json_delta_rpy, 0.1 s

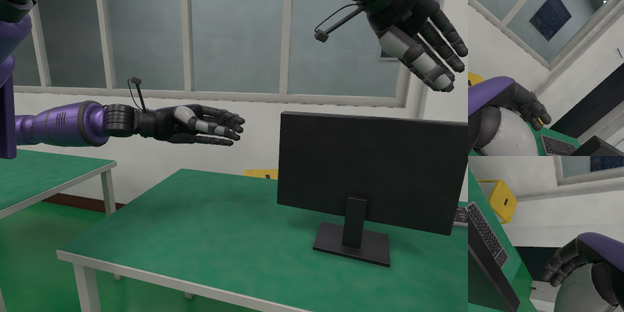R 707 -1058 1226, -12 -70 -71, 99 -17 0, 90, tips 26 24 217, 37 140 219, 7 140 219, -22 141 213, -48 144 191. L 745 -524 1075, -6 -99 -16, -100 6 0, 90, tips 26 -24 217, 37 -140 219, 7 -141 219, -22 -141 213, -48 -144 192. Camera -140 -836 1264, 91 31 -29, 32 -95 0

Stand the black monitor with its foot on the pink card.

{"done": true}
